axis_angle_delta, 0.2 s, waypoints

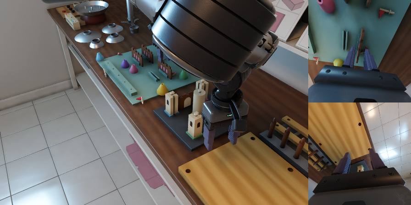R 300 -340 221, 0 0 -100, -99 -11 0, 57. L 288 342 96, 0 0 -100, 94 33 0, 28. Base. Camera 67 -816 748, 11 78 -61, 98 -17 -4

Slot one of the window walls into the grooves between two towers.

left position: 0.0 -0.1 -0.9
base: 0.0 0.0 0.0
